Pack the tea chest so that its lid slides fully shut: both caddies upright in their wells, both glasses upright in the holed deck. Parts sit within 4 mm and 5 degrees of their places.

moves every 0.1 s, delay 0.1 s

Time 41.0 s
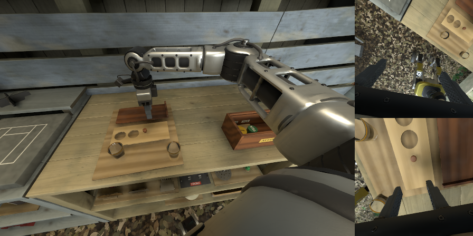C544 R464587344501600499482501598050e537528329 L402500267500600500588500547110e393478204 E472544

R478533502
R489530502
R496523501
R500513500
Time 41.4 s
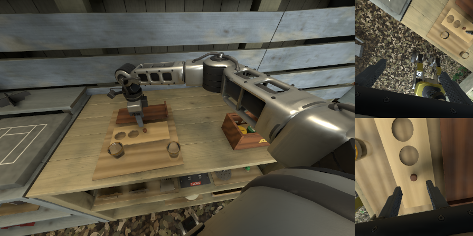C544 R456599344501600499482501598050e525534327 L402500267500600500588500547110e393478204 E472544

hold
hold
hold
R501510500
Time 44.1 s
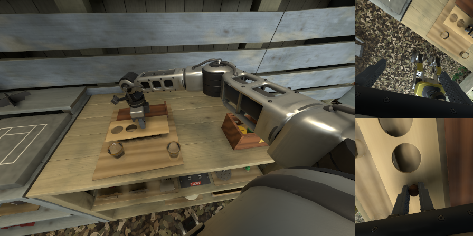C544 R456603344500600500482500598019e525538327 L402500267500600500588500547110e393478204 E472544

R515455500500510500500
R522468500500515500500
R526482500500517500500
R527492500499518500500
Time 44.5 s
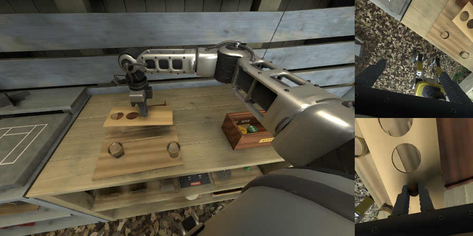C544 R464586344500600500499500600019e533529329 L402500267500600500588500547110e393478204 E472544

R527496500499519500500e526495502
R527499499500519500500e526496501
R528499499500518500500e526498500
R528500500500518500500e526500499
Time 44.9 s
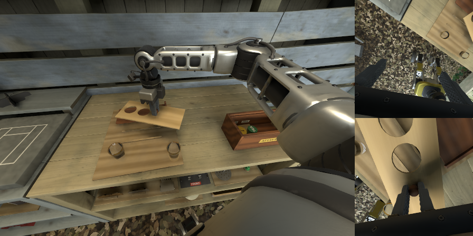C544 R475585344499600500527500596019e545527330 L402500267500600500588500547110e393478204 E472544

R528500501500518500500e525500498
R528500500500519500500e527498496
R528500500500519500500
R527499500499518499500
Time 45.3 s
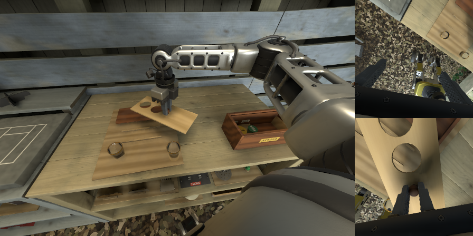C544 R489583344499600501556500583019e560525328 L402498267500600500588500547110e394478204 E472544

R527499500499518499500
R528500499500519500500
R528500500500519500500
R528500500500518500500
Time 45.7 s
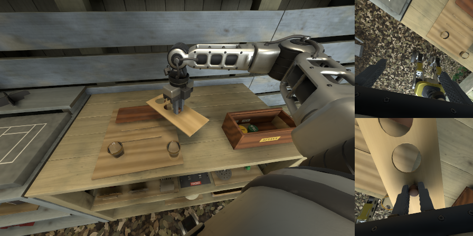C544 R500583344500600500574500567019e568526326 L402498267500600500588500547110e394478204 E472544

R527500500500518500500
R527500500500518500500
R528500500500518500500
R528500500500519499500
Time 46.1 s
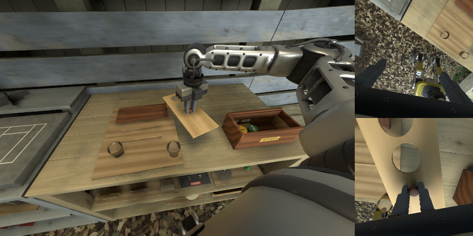C544 R511583344499600500590500544019e579526321 L402498267500600500588500547110e394478204 E472544

R527499499500519499500
R527499500500518500500
R528500500500518500500e522497484
R528500500500519500500e520497484
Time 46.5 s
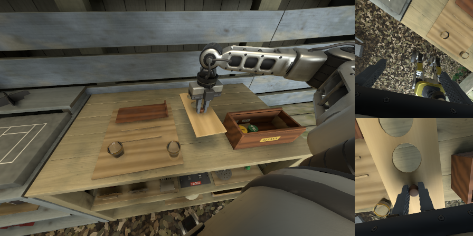C544 R524583344500600500599500517019e589527315 L402499267500600500588500547110e394478204 E472544

R527500500500518500500e519501484
R527500500499518500500
R528499500500519500500
R528499500500519500500
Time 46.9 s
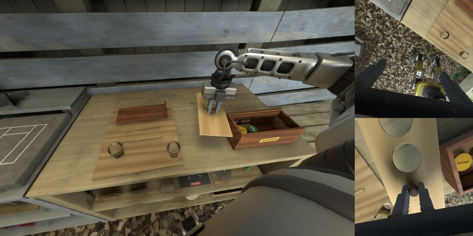C544 R536584344500600500599500489019e597528308 L402499267500600500588500547110e393478204 E472544

R528500499500518500500
R527500499500518499500
R527500500500518499500
R528500500500519500500
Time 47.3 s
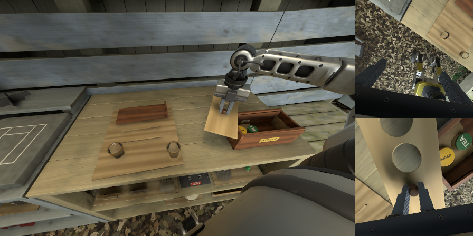C544 R547584343500600500592500462019e604529300 L402499267500600500588500547110e393478204 E472544

R528500500500519500500
R527500500500518500500
R527499500500518500500
R528499500500519500500
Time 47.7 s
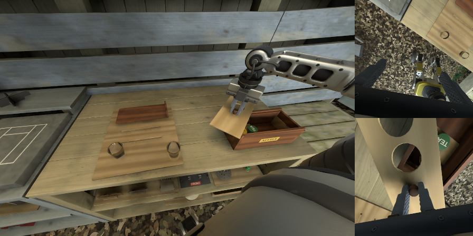C544 R560584343500600500578500438019e609530292 L402499267500600500588500547110e393478204 E472544

R528500499500519500500
R527500499500518500500
R527500500500518499500
R528500500500519499500
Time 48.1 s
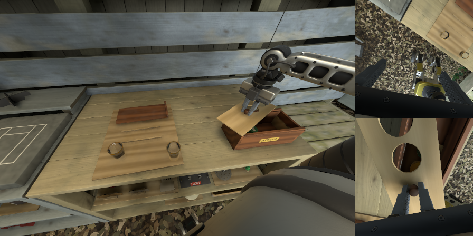C544 R572584343500600500558500418019e613531285 L402499267500600500588500547110e393478204 E472544

R528501500500519500500
R528502500500518500500e504504486
R527504500500517500500e504505487
R524507500500516500500
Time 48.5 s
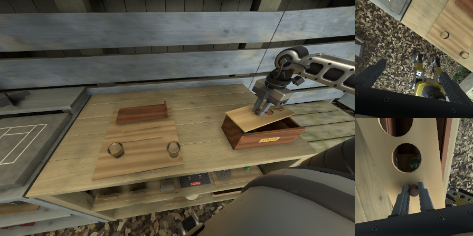C544 R584585343500600500533500406019e615531279 L402499267500600500588500547110e393478204 E472544

R520510500500514500500
R514513500500510499500
R508513500500506499500
R503508500
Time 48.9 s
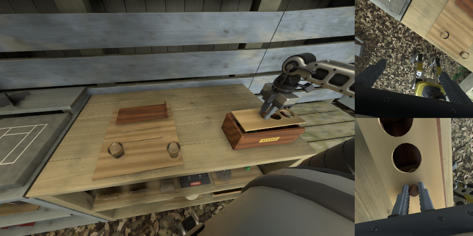C544 R591590343500600500515500401019e616532276 L402500267500600500588500547110e393478204 E472544

hold
hold
R500502500501500501500
R500504500
R501506500500500501500
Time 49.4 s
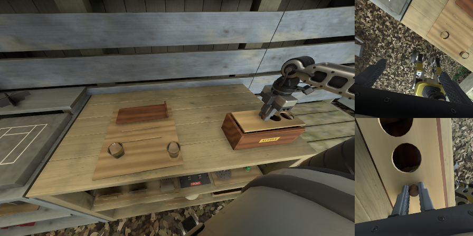C544 R592592343500600500514500401019e616532275 L402500267500600500588500547110e393478204 E472544

R500507500
R498509500
R497510500
R498510500
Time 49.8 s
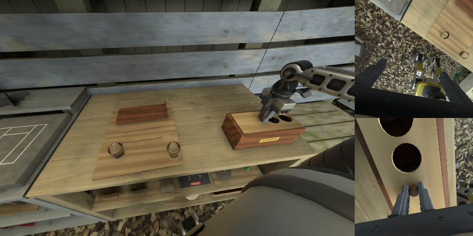C544 R592596343499600500514500401019e616532276 L402500267500600500588500547110e393478204 E472544

R499510500
R500511500
R501512500
R501512500
